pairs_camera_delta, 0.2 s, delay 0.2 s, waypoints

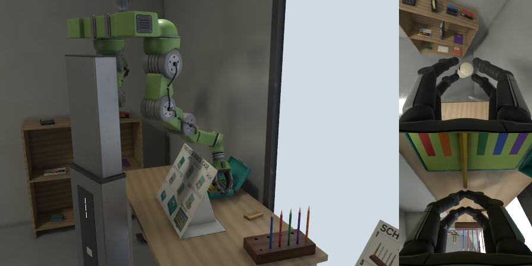R 119 276 1676, 16 96 -25, 95 -7 32, 0, tips 18 -6 146, 18 6 146, -18 5 147, -18 -7 147. L -482 -355 2131, -11 48 87, 90 -32 29, 25, tips 18 21 147, 18 -20 147, -18 -20 147, -18 20 147. Base. Camera 1489, 0 -97 -24

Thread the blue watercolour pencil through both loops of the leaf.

R: position x=-7 y=-4 z=+22 rotation rx=-0.1 ry=+0.0 rz=-0.2 thumb thumb_x=+0 thumb_y=+5 thumb_z=-2 index index_x=+0 index_y=-7 index_z=-3 middle middle_x=+0 middle_y=-8 middle_z=-4 ring ring_x=+0 ring_y=+9 ring_z=-4 | L: position x=+0 y=+0 z=+1 rotation rx=-0.2 ry=+0.5 rz=+0.7 grip=+1 thumb thumb_x=+0 thumb_y=+0 thumb_z=+0 index index_x=+0 index_y=+0 index_z=+0 middle middle_x=+0 middle_y=+0 middle_z=+0 ring ring_x=+0 ring_y=+0 ring_z=+0 | base forward=+0 left=+0 turn_left=+0.0
